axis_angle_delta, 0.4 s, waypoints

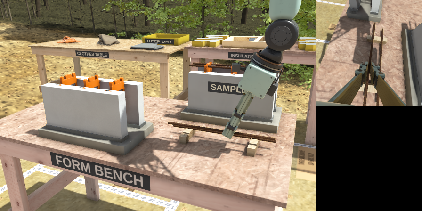R 530 -500 770, 38 0 -93, 1 -100 0, 7. Base. Camera 336 414 1185, 42 -84 -33, -90 -44 -3

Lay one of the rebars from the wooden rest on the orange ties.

position: 1.0 0.2 9.2; rotation: 0.77 -0.34 0.54 0.2; gripper: 0.0
base: 0.0 0.0 0.0
